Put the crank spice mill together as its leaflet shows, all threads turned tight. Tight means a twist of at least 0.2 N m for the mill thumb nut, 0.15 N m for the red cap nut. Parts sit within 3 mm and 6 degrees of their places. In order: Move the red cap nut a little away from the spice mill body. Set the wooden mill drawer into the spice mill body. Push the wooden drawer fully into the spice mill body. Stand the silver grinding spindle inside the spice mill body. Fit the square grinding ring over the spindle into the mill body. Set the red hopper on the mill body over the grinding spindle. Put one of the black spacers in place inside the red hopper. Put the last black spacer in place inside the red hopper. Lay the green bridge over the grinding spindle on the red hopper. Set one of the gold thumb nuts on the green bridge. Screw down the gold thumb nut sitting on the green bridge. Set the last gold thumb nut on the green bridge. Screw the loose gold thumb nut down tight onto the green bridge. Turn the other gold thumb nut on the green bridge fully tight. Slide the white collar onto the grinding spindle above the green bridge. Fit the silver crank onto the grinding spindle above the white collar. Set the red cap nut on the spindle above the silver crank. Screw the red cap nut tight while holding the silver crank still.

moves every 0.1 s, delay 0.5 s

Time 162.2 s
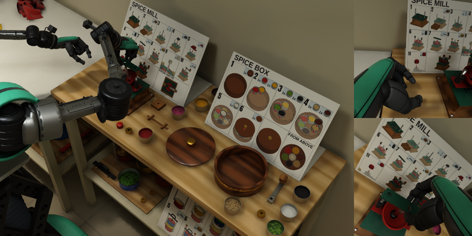C546 R453757570496600503565500576020t516529624i523564625m507564625r490542556l478541551e459708466 L411774594560573468452500412015t515474624i515431625m507457574r490459566l479461559e292720560

R500505500
R500509500500502498500
R500511500
R500512500
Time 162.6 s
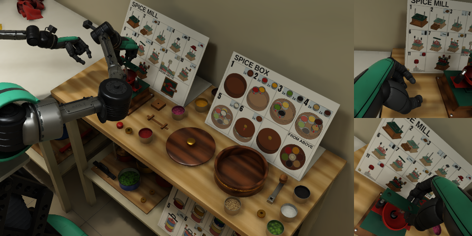C546 R454757570496600504565500576020t516529624i523564625m507564625r490542556l478541551e459708465 L411774594560573468452500412015t515474624i515431625m507457574r490459566l479461559e292720560

R500512500
R500510500
R499509500
hold
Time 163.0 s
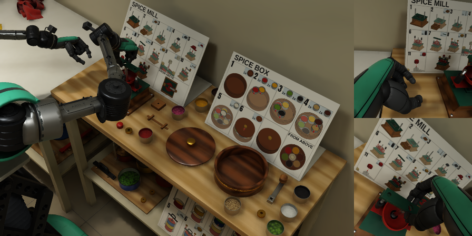C546 R454760570499600503566498575020t516529624i523564625m507564625r490542556l478541551e458710466 L411774594560573468452500412015t515474624i515431625m507457574r490459566l479461559e292720560

hold
hold
R500499499
hold
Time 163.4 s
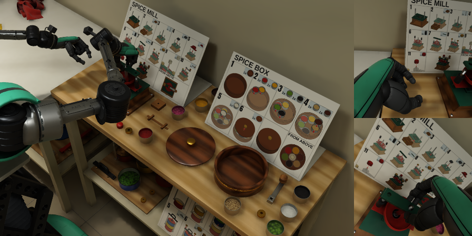C546 R454765570499600503567498575020t516529624i523564625m507564625r490542556l478541551e457712466 L411774594560573468452500412015t515474624i515431625m507457574r490459566l479461559e292720560

hold
R500499500499499500500
R500500500
R500502500
R500505499
R500506499
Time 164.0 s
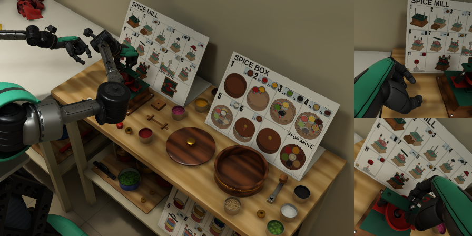C546 R454766570499600504567498575020t516529624i523564625m507564625r490542556l478541551e457712466 L411774594560573468452500412015t515474624i515431625m507457574r490459566l479461559e292720560

R500505500
hold
hold
hold
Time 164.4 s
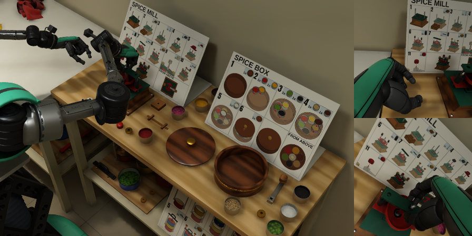C546 R454767570499600503566499575020t516529624i523564625m507564625r490542556l478541551e457712466 L411774594560573468452500412015t515474624i515431625m507457574r490459566l479461559e292720560

R500501499
R499503500500500501500
R499505500
R499505500
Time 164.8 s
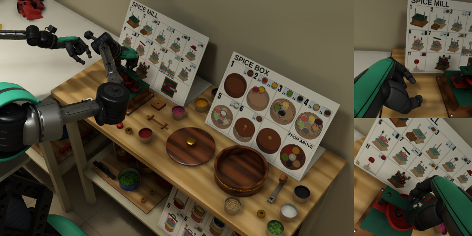C546 R454769570499600503566499575020t516529624i524564625m507564625r490542556l478541551e457713466 L411774594560573468452500412015t515474624i515431625m507457574r490459566l479461559e292720560

R500506499
R500506500
R500506500
R500505500
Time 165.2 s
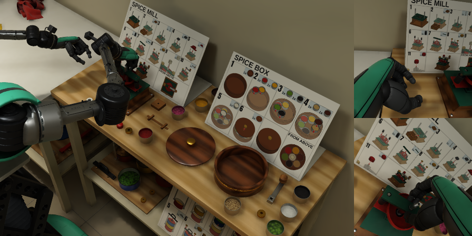C546 R454770570498600503566500575020t516529624i524564625m507564625r490542556l478541551e457714467 L411774594560573468452500412015t515474624i515431625m507457574r490459566l479461559e292720560

R500503499
hold
hold
hold
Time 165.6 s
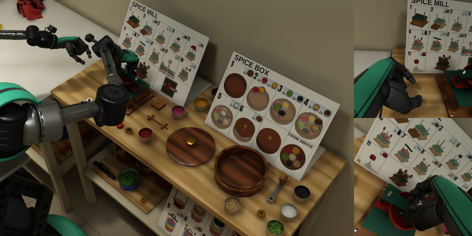C546 R454773570498600503566500575020t516529624i524564625m507564625r490542556l478541551e456715467 L411774594560573468452500412015t515474624i515431625m507457574r490459566l479461559e292720560

R500501500t500505499i500497499m499497499
Rt500501500i500500501m500499500
Rt500499500i500501500m500501500
Rt500499500i500502500m500502500
Rt500498500i500502500m500503500
Rt500497500i500503500m500503500
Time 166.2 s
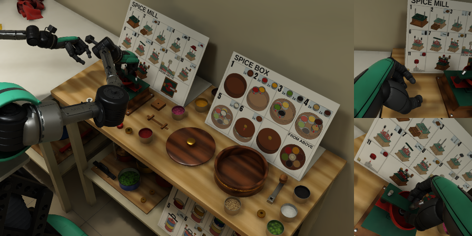C546 R454774570498600503566499575020t515528624i524564625m506564625r490542556l478541551e456715466 L411774594560573468452500412015t515474624i515431625m507457574r490459566l479461559e292720560

Rt500497500i500503500m500503500
Ri500503500m500503500r500500503l500500502
Rr500499503l500499503
Rr500498507l501498506
Rr500499505
Rr500500504l500500503
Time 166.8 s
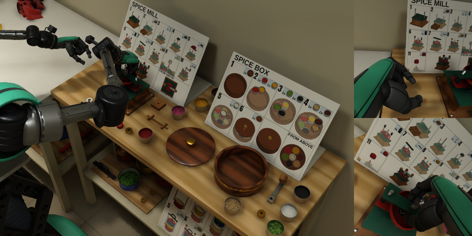C546 R454774570498600503566500575026t515526624i524566626m506567625r490542556l478541551e456715466 L411774594560573468452500412015t515474624i515431625m507457574r490459566l479461559e292720560

Rr500500502l500500502
Rr500500502l500500502
Rr500500502
R500498500
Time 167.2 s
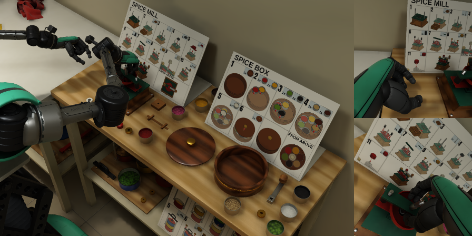C546 R454774570498600503566499575030t515524624i524569626m506570625r490541560l478540554e456715466 L411774594560573468452500412015t515474624i515431625m507457574r490459566l479461559e292720560

R500490500e503492500
R500479499t500497500i500503500m500503500
R501466497t500495500i500505500m500505500
R501460493500499500500t500496500m500504500
R502465481500496500500
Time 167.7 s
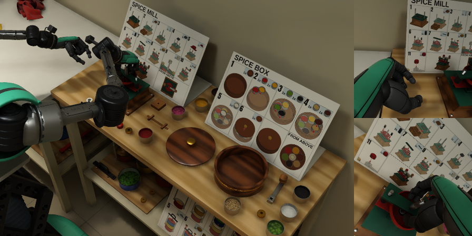C546 R454774570498600503566500575031t515524624i524569626m506570625r490540565l478540559e456715467 L411774594560573468452500412015t515474624i515431625m507457574r490459566l479461559e292720560

R503480466499493499500
R504502456499493499500
R504521452499493500500e519505455
R504533450498494500500
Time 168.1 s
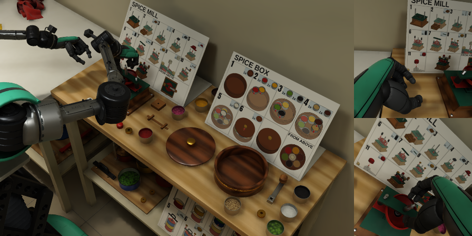C546 R454762569498600503566499576039t515520624i524574626m507574625r490541566l478540559e459710465 L411774594560573468452500412015t515474624i515431625m507457574r490459566l479461559e292720560

R504534451498494500500
R503536453499494500500
R503537455499494500500
R503540457499494500500
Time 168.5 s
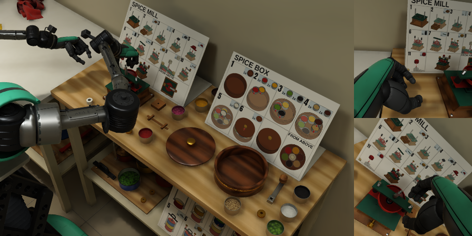C546 R455761554499600502559499581040t515520624i524574626m507574625r490541566l478540559e467710450 L411774594560573468452500412015t515474624i515431625m507457574r490459566l479461559e292720560

R503542462499494500500
R503541471499494500500e499505477
R501534482500495500500
R501520492
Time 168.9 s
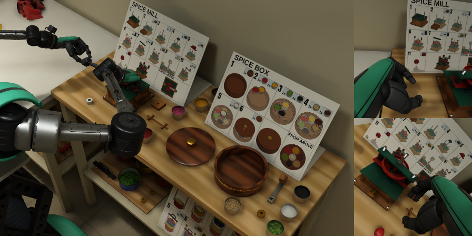C546 R456775535500600501552499586040t515520624i524574626m507574625r490541566l478540559e470714432 L411774594560573468452500412015t515474624i515431625m507457574r490459566l479461559e292719560

hold
hold
R500499500
hold
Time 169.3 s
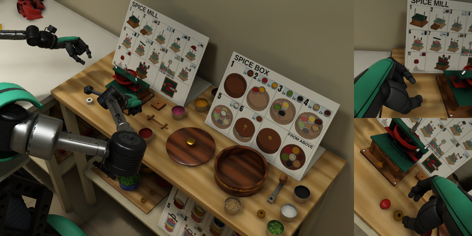C546 R457789523500600500545500589040t515520624i524574626m507574625r490541566l478540559e470716423 L411774594560573468452500412015t515474624i515431625m507457574r490459566l479461559e292720560

R500503500
R500508500
R499513500
R499516500
R499517500
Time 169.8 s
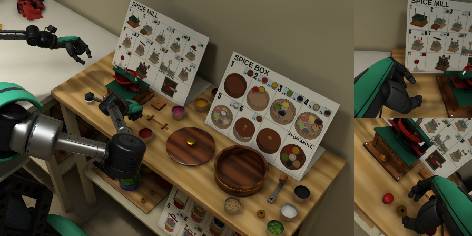C546 R457792522500600500544500590040t515520624i524574626m507574625r490541566l478540559e469717422 L411774594560573468452500412015t515474624i515431625m507457574r490459566l479461559e292720560

R500515499
R500513499
R500510500500500499500
R500507500
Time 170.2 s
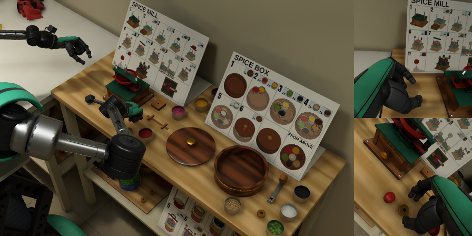C546 R457796522499600500544500590040t515520624i524574626m507574625r490541566l478540559e469718422 L411774594560573468452500412015t515474624i515431625m507457574r490459566l479461559e292720560

hold
hold
R500500499
R500499499t500503500i500497500m500497500
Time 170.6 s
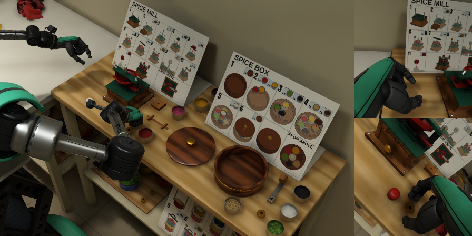C546 R457802522500600500544500590040t515520624i524574626m507574625r490541566l478540559e468721423 L411774594560573468452500412015t515474624i515431625m507457574r490459566l479461559e292720560

Rt500509500i500491500m500491500
R501499500t500512500i500487500m500488500
Rt500501500i500498500m500499500
R500499500t500506499i499497499m500497499r500500499
Rt501510497i499496498m500496498r500500497l501500497
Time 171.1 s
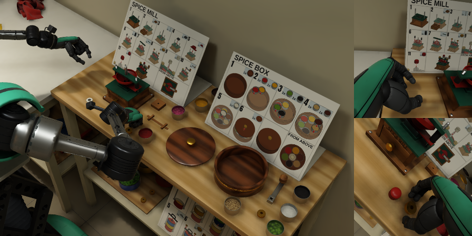C546 R457803522500600500544500590039t515520624i524574626m506574625r490541566l478540559e467722423 L411774594560573468452500412015t515474624i515431625m507457574r490459566l479461559e292720560

R500498500t501512497i499493498m499493498
R500494500r500500497
R500488500r500500497l501501498
R500485500l501501498
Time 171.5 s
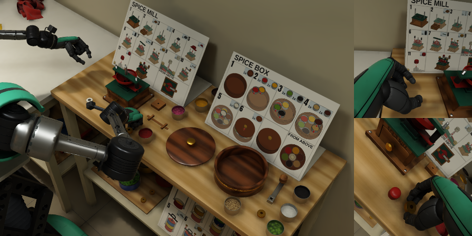C546 R457802522500600500544500590024t515527624i524566626m507567626r490541566l478540559e468722423 L411774594560573468452500412015t515474624i515431625m507457574r490459566l479461559e292720560

R500485500r500500497l500500498
R500490500l500500498
Rr500501497l500500498
hold
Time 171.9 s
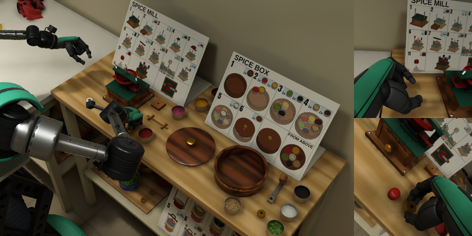C546 R457800522500600500544500590019t515530624i523564625m506565625r490540562l479540556e468721423 L411774594560573468452500412015t515474624i515431625m507457574r490459566l479461559e292720560

Rt500509498r500501498l500501498
hold
R495495504500499500500
R488487511500497500500r500501499l500501499e502495511
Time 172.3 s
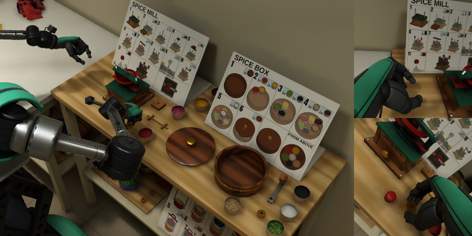C546 R457796522500600500544499590019t515530624i523564625m506564625r490540559l479540553e468719422 L411774594560573468452500412015t515474624i515431625m507457574r490459566l479461559e292720560

R479476520500495500500
R473468528500494500500
R471464534499493500500
R474464539499492500500
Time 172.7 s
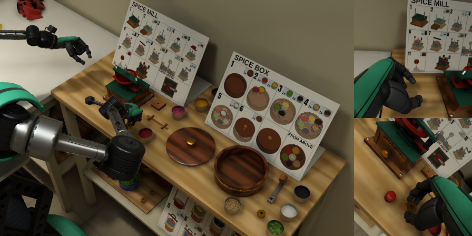C546 R457796522500600500544500590019t515529624i523564625m506564625r490541557l478541551e468719422 L411774594560573468452500412015t515474624i515431625m507457574r490459566l479461559e292720560

R480465543500492500500
R487467547500492500500e494487542
R495470549500492500500e492485543
R500471552500492500500
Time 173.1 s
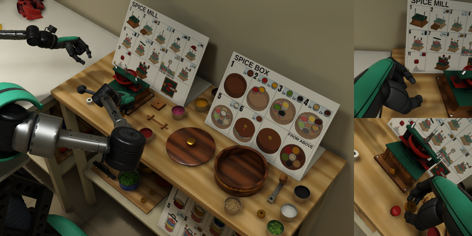C546 R447785532500600500537500593019t515529624i523564625m506564625r490542556l478542551e469717432 L411774594560573468452500412015t515474624i515431625m507457574r490459566l479461559e292720560

R502475553500492500500
R503477554501492500500
R502486549501492499500
R500497541501493499500
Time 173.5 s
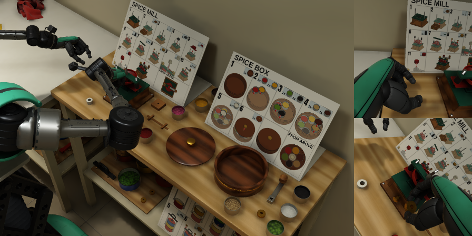C546 R442774548501600499527501596019t515529624i523564625m506564625r490542556l478542551e468714444 L411774594560573468452500412015t515474624i515431625m507457574r490459566l479461559e292720560

R499505527
R500505513501498500500
hold
hold
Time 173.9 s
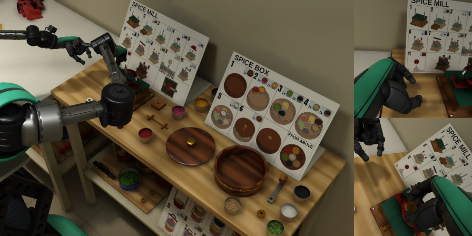C546 R443764572501600499515501599019t515530624i523564625m506564625r490542556l478542551e459709465 L411774594560573468452500412015t515474624i515431625m507457574r490459566l479461559e292720560

hold
R501502499502501499500
R502505499
R502508499501501499500
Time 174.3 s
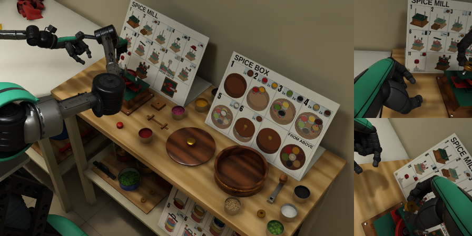C546 R443765579501600499511501599019t515530624i523564625m506564625r490542556l478542551e454709472 L411774594560573468452500412015t515474624i515431625m507457574r490459566l479461559e292720560

R501508499
R500505500
hold
hold
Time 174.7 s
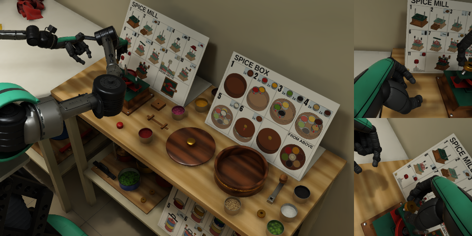C546 R443766579502600501511499599019t515530624i523564625m506564625r490542556l478542551e455710471 L411774594560573468452500412015t515474624i515431625m507457574r490459566l479461559e292720560

hold
R501501499t500512497i499494499m501495498r499501500
R501503500500500501500t500515495i499493498m501493497
R501505500499500502500
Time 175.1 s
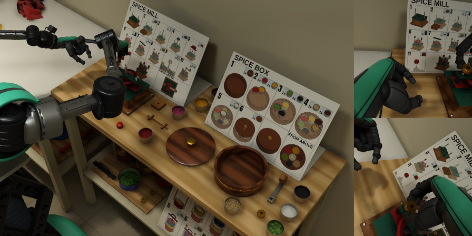C546 R443768579502600501512499599019t515530624i523564625m506564625r490542556l478542551e454711471 L411774594560573468452500412015t515474624i515431625m507457574r490459566l479461559e292720560

R500505500t501516495i499491497m500492497
R500503499499500501500
R500502499500502501500
R501502499500511500500e499497502
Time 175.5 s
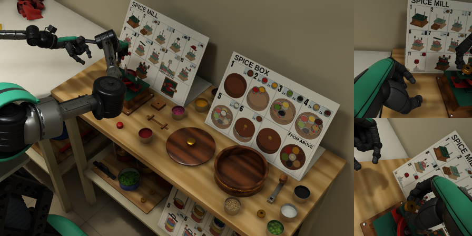C546 R443768579502600501512498599019t515530624i523564625m506565625r490543556l478542551e454711471 L411774594560573468452500412015t515474624i515431625m507457574r490459566l479461559e292720560

R501502499500522500500
R501501499499528500500
R501502499499530500500
R501502499500530500500
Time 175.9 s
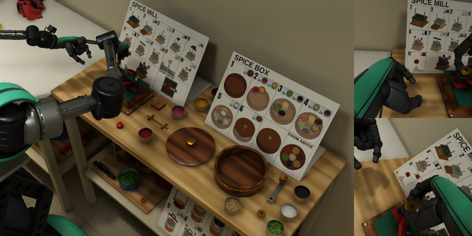C546 R443770579500600500512500599018t514530624i524563625m507565625r489543556l478542551e454712471 L411774594560573468452500412015t515474624i515431625m507457574r490459566l479461559e292720560

R501501499500528499500t502512497i499494499m499494498
R501501498500518499500t501504499i500498499m500498499
R502501499499508500500t500499500i500501500m500501500
Ri500501500m500501500
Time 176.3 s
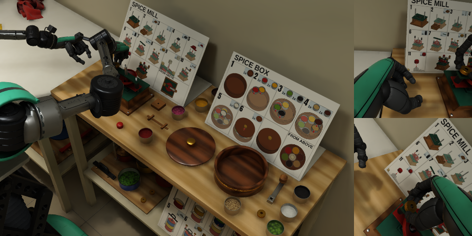C546 R443770579500600500539500592018t514531624i524563625m507565625r489543556l478542551e452711473 L410774594560573468452500412015t515474624i515431625m507457574r490459566l479461559e292719560

R501501499t499498500i499502500m500502500
Rt500498500i500502500m500503500
Rt500494500i500505500m500506500r500499501l500499501
Rt500491500i500510500m500508500r500500503l501497503
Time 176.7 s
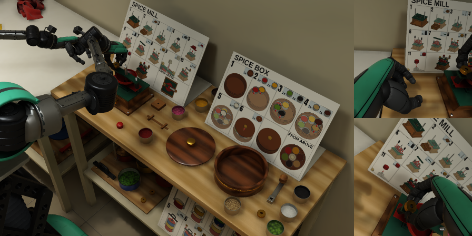C546 R443770579500600501565499576020t515530624i525564625m507565625r489543556l478542551e448712477 L411774594560573468452500412015t515474624i515431625m507457574r490459566l479461559e292719560

Rt501493500i499508500r500499504l501498505
Rt501496500i499504500r501497504l501499503
Rr500498505l500501504
Rm499500500r500499505l500500503
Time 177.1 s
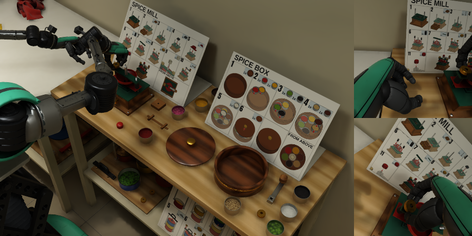C546 R444770579500600500566500575025t514527624i524567625m507568625r489543556l478542551e448712477 L411774594560573468452500412015t515474624i515431625m507457574r490459566l479461559e292719560

R501499501l500500503
R504498505r500500502
R506497510r500500501
R503498513r500500501l501500501
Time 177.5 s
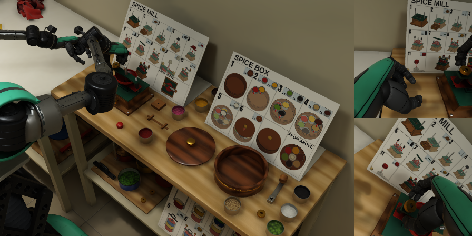C546 R444770579500600500566500575041t515519624i524576625m507575625r490540561l478540555e448712477 L411774594560573468452500412015t515474624i515431625m507457574r490459566l479461559e292719560

R497499513t500499500
R498499514t501502500
R502499514t502505500l500499501
R508500512t502507500
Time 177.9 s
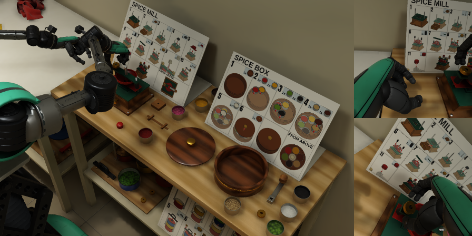C546 R445770580500600500566500575041t515519624i523575625m506575625r490540565l478540558e447712477 L411774594560573468452500412015t515474624i515431625m507457574r490459566l479461559e292719560

R512500508t501509500
R516500502t500509500
R517500497t497509499e507496497
R516500491t495507499
